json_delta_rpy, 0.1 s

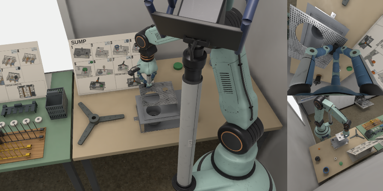R 364 261 191, -1 0 -100, 100 -2 -1, 5, tips 0 -15 146, 5 7 144, -5 7 143. Base. Camera -504 406 1066, 67 -10 -74, -17 -99 -2

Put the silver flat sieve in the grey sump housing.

{"arm": {"position": {"x": -0.6, "y": 0.4, "z": -1.0}, "grip": 0.20}}
